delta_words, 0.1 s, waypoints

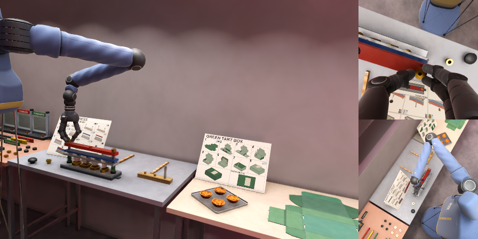R -647 438 1565, 0 100 0, -99 0 11, 14, tips 0 -18 176, 15 18 178, -15 19 178. Base. Camera 1419, 1 17 99, 100 -7 0

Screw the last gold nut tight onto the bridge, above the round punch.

R left 1 near 2 cw 34 close 14t500512495i500489496m500488496 B500500500
